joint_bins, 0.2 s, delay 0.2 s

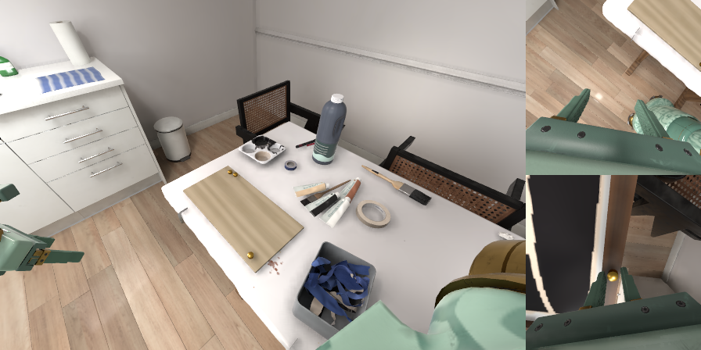R joints -49 6 117 44 79 -103 -49, -417 -480 792, 1 -1 -100, -82 -57 -1, 26. L joints 59 50 -51 102 98 -92 19, 538 234 939, 28 -31 -91, -76 -65 -1, 80. Torso joints 324. Base. Head -29 44. Camera 143 -39 1364, 63 -35 -69, -48 -88 0

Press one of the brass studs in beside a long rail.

126 126 129 136 134 119 136 60 128 128 128 128 128 128 128 185 128 128 128 128 128 128
